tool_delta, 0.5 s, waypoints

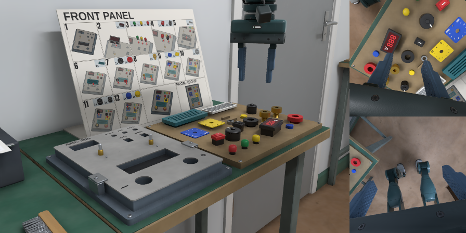R 527 -1 836, 0 100 0, 99 0 15, 110. L 178 137 731, 0 100 0, -93 0 37, 48. Base. Camera 269, 0 30 95, 100 1 0

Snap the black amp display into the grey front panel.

L492459578500499527500 B500500500
